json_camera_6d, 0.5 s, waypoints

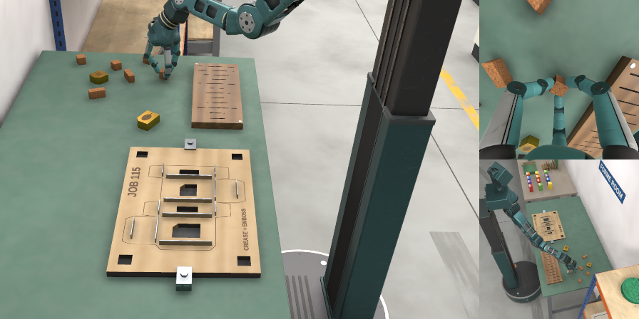R -230 -274 1743, -7 80 59, 98 17 -11, 24, tips 0 -18 151, 18 10 152, -20 11 152. Base. Camera 853, 6 -81 -59
{"arm": {"position": [-0.230, -0.274, 1.743], "rotation": [0.191, -0.573, 0.797, 0.979, 0.167, -0.115], "gripper": 0.024, "thumb": [0.000, -0.018, 0.151], "index": [0.018, 0.010, 0.152], "middle": [-0.020, 0.011, 0.152]}, "base": [0.000, 0.000, 0.000]}

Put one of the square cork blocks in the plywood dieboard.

{"arm": {"position": [-0.226, -0.322, 1.707], "rotation": [0.191, -0.573, 0.797, 0.979, 0.165, -0.115], "gripper": 0.010, "thumb": [0.000, -0.011, 0.148], "index": [0.002, 0.003, 0.145], "middle": [-0.004, 0.004, 0.145]}, "base": [0.000, 0.000, 0.000]}
